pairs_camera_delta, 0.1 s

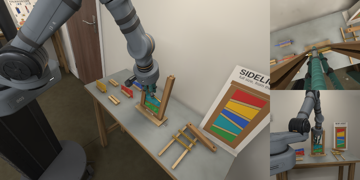R 82 16 695, 21 55 81, 92 16 -35, 29. Base. Camera 591, 7 -77 -63

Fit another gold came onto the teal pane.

position x=+0 y=+0 z=+0 | base forward=+0 left=+0 turn_left=+0.0
